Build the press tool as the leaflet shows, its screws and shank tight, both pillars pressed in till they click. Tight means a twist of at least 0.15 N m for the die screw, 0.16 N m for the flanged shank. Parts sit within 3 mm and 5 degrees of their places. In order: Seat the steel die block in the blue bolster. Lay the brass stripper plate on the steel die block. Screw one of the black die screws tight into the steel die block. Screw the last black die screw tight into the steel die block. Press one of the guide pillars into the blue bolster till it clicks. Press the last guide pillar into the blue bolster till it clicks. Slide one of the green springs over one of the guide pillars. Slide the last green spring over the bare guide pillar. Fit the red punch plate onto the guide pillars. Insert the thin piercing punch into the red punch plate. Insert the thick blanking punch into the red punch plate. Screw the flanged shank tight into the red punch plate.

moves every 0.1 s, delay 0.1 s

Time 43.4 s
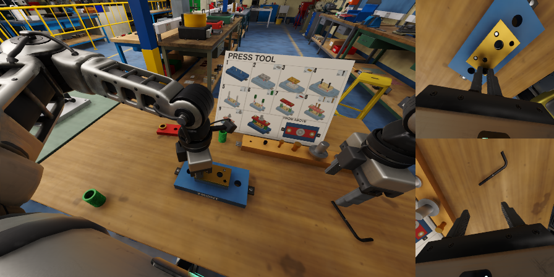C546 R579585283500600500473500404071e627538230 L495591296500600500516500401012e426526315 E519546

L500500501500502500500
hold
hold
L500500501500497500510
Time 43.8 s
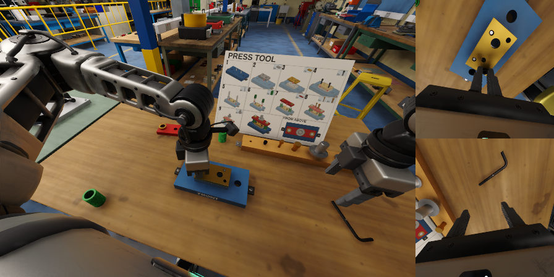C546 R579585283500600500473500404071e627538230 L495591296500600500510500401012e426526315 E519546

L500500501500491500500
L500500500500472500500
L500500499500452500500
L500500499500442500500e500499500
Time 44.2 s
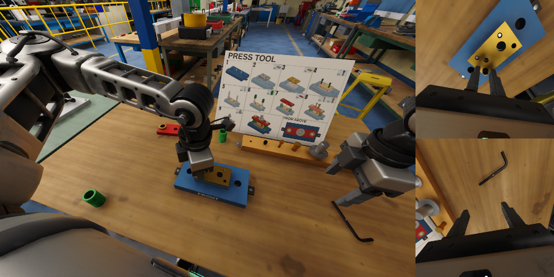C546 R579585283500600500473500404071e627538230 L495591296500600500538500408022e426526315 E519546

L500500500500440500500
L500500500501440500500
L500501500500440500500e500499500
L500500500500440500500
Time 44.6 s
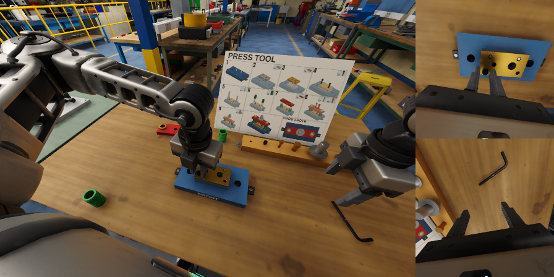C546 R579585283500600500473500404071e627538230 L495592296500600500598500481022e426526315 E519546

L500500500500440500500
L501500500500440500500e501499500
L500500500500440500500
L500500500501440500500
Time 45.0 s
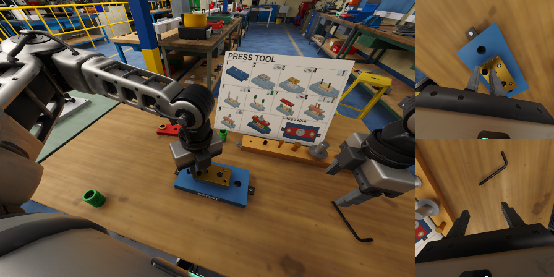C546 R579585283500600500473500404071e627538230 L495592296500600500584501555022e426526315 E519546

L500500500501440500500e501497500
L500500500500440500500
L500500500500439499500
L500500500500439500500
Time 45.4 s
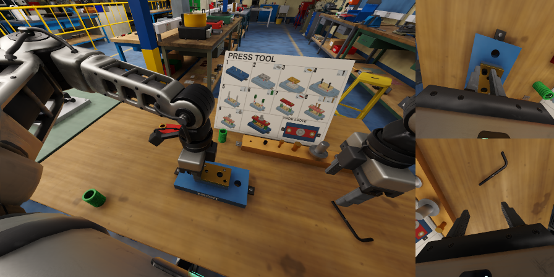C546 R579585283500600500473500404071e627538230 L495591296499600500511500599022e427525315 E519546

L500500500500440500500
L500500500500440500500e500498500
L500500500501440500500
L500500500501440500500
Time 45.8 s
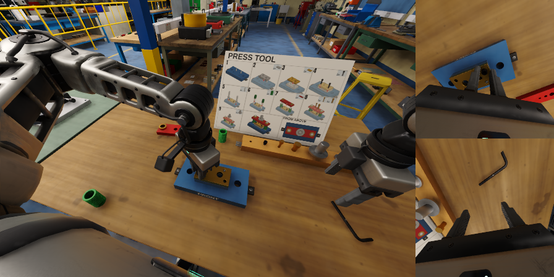C546 R579585283500600500473500404071e627538230 L495592296500600500430500571022e426526315 E519546

L500500500500440500500e499499500
L500500500500440500500
L500500500500440500500
L500500500500440500500e499499500
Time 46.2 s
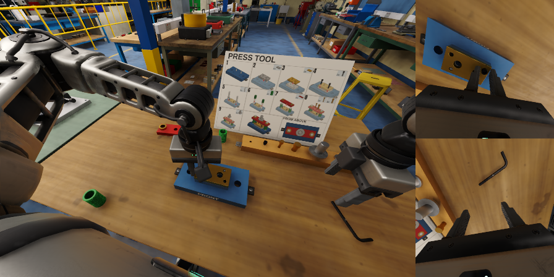C546 R579585283500600500473500404071e627538230 L495592296500600500400500491022e426525315 E519546

L500500500500443500478
L500500500500462500500
L500500500500487500500
L500500500500519500500
